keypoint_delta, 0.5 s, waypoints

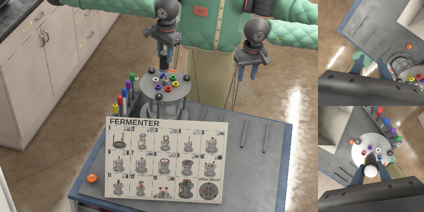R 45 969 1315, -1 100 -1, -69 0 73, 37. L 357 1015 1260, 0 100 0, -98 0 -22, 40. Base. Camera 1304, 2 68 73, 100 -2 0

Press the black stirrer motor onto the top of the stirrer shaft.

R507543508475501528526501474 L499501499 B500500500
